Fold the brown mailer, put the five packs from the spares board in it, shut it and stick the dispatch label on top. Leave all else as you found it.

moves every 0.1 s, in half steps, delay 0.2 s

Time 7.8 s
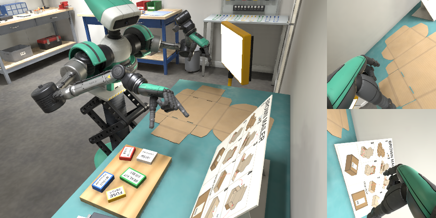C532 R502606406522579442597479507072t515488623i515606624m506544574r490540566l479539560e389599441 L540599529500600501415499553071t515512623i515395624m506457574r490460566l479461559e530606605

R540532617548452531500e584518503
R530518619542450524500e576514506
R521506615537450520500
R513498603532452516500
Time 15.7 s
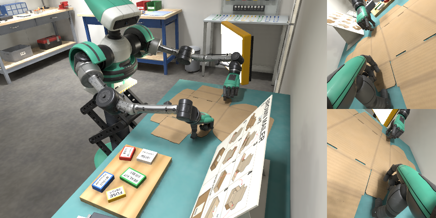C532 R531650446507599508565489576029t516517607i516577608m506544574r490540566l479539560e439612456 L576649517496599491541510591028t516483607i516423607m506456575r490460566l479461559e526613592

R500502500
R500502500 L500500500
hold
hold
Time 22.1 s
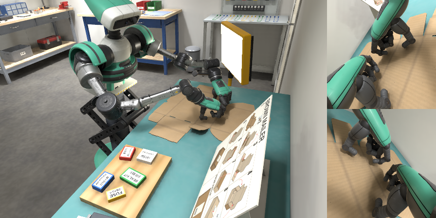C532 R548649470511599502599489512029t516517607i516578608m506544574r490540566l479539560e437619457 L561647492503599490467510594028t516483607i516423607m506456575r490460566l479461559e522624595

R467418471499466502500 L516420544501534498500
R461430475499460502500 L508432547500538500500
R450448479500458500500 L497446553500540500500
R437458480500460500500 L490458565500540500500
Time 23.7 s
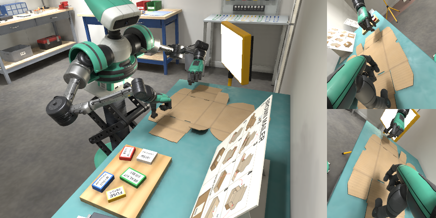C532 R483645476507599508564489576029t516517607i516578608m506544574r490540566l479539560e387614445 L528644547497599490539511591028t516483607i516423607m506456575r490460566l479461559e512622645

hold
hold
hold
R500516500500498500500 L500514500
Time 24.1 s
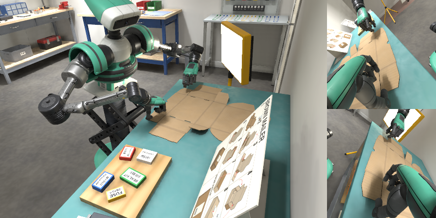C532 R482646476506599508564489576029t516517607i516578608m506544574r490540566l479539560e384613445 L526645548496599490540511591028t516483607i516423607m506456575r490460566l479461559e511622648

R502532501 L501528498502500501500
R502530501 L501526498
hold
R500500500498500499500
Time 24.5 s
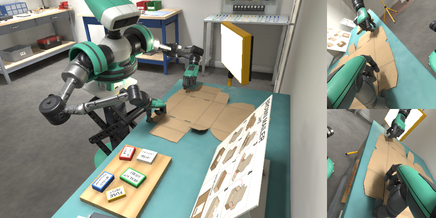C532 R483650477506599509563489577029t516517607i516578608m506544574r490540566l479539560e384615446 L526649547495599491540510591028t516483607i516423607m506456575r490460566l479461559e510623647

L500498500
hold
R500500500
R500502500 L500500500
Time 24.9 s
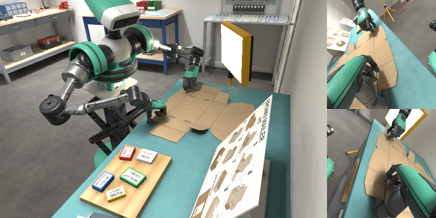C532 R483650477507599508563490577029t516517607i516578608m506544574r490540566l479539560e384615446 L527649547496599491540510591028t516483607i516423607m506456575r490460566l479461559e510623647

L500502500
R499504502
hold
R500504500
R500502500
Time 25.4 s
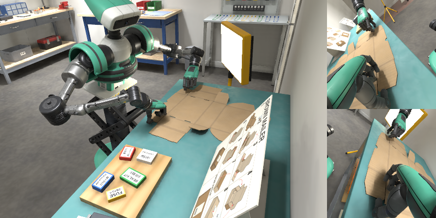C532 R483651477507599508563490577029t516517607i516578608m506544574r490540566l479539560e384615446 L527649547496599491540510591028t516483607i516423607m506456575r490460566l479461559e510623647

R500502500
hold
hold
L500502500
R500502500
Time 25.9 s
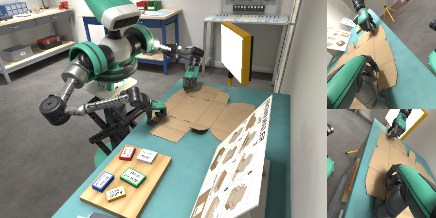C532 R483651477507599508563490577029t516517607i516578608m506544574r490540566l479539560e384615446 L527649547496599491540510591028t516483607i516423607m506456575r490460566l479461559e510623647

hold
R500504500
hold
R499502502
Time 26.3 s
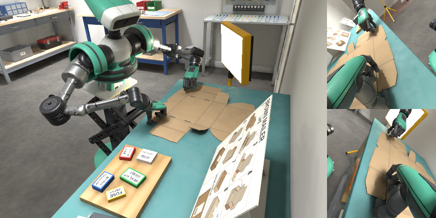C532 R483652477507599508563490577029t516517607i516578608m506544574r490540566l479539560e384615446 L527649547496599491540510591028t516483607i516423607m506456575r490460566l479461559e510624647

hold
hold
hold
hold
L498500499
R500502500 L498502499
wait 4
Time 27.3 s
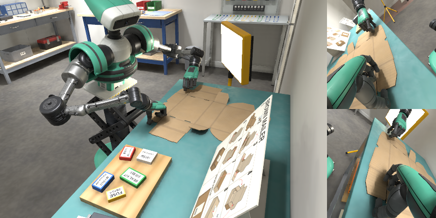C532 R483652477506600507563490577029t516517607i516578608m506544574r490540566l479539560e384615446 L526650547496599491540510591028t516483607i516423607m506456575r490460566l479461559e510624647

hold
Rt501499501 L500502500
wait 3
Rt500499500
R501504503
L499498497
R502502505 L498498495
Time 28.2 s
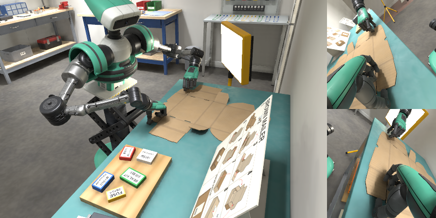C532 R483652477506600507563490577030t516516607i516578608m506544574r490540566l479539560e384615446 L526650547496599491540510591028t516483607i516423607m506456575r490460566l479461559e510624647

R502502505 L496500494
R502502505
R503504503
R502504505 L499498497
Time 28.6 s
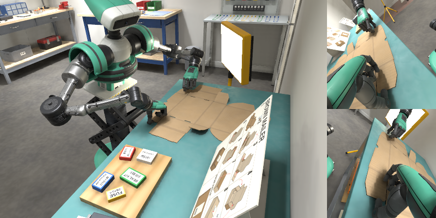C532 R483652477506600507563490577030t516516607i516578608m506544574r490540566l479539560e385616446 L526650546496599491540510591028t516483607i516423607m506456575r490460566l479461559e510624647

hold
R501502503t501500500 L499500497
R503502503 L499500497
Rt501501500 L497500497
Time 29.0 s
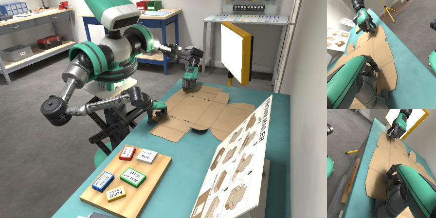C532 R483652478506600507563490577030t516516607i516578608m506544574r490540566l479539560e385616446 L526650546496599491540510591028t516483607i516423607m506456575r490460566l479461559e510624646

R503502503
R501502503
hold
hold
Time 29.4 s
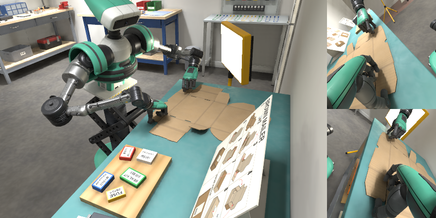C532 R484652479506600507563490577029t516517607i516578608m506544574r490540566l479539560e386616446 L525650546496599491540510591028t516483607i516423607m506456575r490460566l479461559e510625646

hold
R501502503 L499500497
hold
R503502503t499500500 L497500497
R503502503 L499500497
R503502503 L497500497
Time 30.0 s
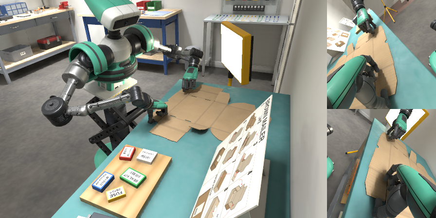C532 R484652479506600507563490577029t516517607i516578608m506544574r490540566l479539560e386616446 L525650545496599491540510591028t516483607i516423607m506456575r490460566l479461559e510625646

R503502503 L499500497
hold
hold
hold
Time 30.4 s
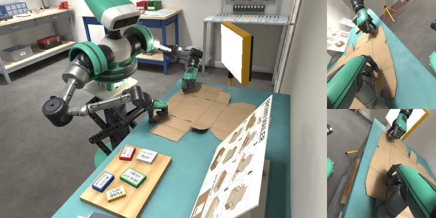C532 R484652479506600507563490577029t516517607i516578608m506544574r490540566l479539560e386617446 L525650545496599491540510591028t516483607i516423607m506456575r490460566l479461559e511625645

Rt501500500
R503502503 L499500497
L497500497
R502502505 L497500497
L499500497
R503502503 L499498497
R503502503t500499500 L499498497
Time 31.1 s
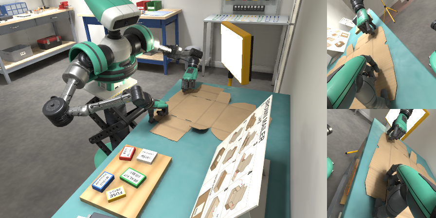C532 R485652480506600507563490577029t516517607i516578608m506544574r490540566l479539560e387617446 L524650544496599491540510591028t516483607i516423607m506456575r490460566l479461559e511625645

hold
hold
hold
L521498522500502500500
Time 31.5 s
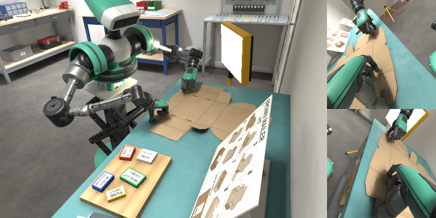C532 R485652480506600507563490577030t516516607i516578608m506544574r490540566l479539560e387617446 L524650544496599491540510591028t516483607i516423607m506456575r490460566l479461559e511626644

L539496542500504500500
L535502536
Rt500500499 L515508515500502500500
hold
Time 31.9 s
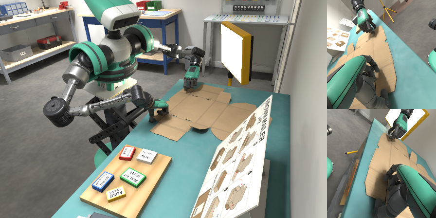C532 R485652481506600507563490577030t516516607i516578608m506544574r490540566l479539560e387617446 L529650549495599490542511590028t516483607i516423607m506456575r490460566l479461559e510623648

hold
L500500500
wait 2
L500502500
hold
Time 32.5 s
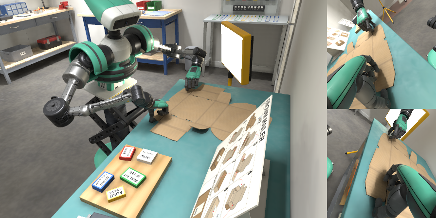C532 R485652481506600507563490577029t516517607i516578608m506544574r490540566l479539560e387617446 L530651549496599491542510590028t516483607i516423607m506456575r490460566l479461559e510623647

L500502500
Rt500499500 L500502500
L500504500
hold
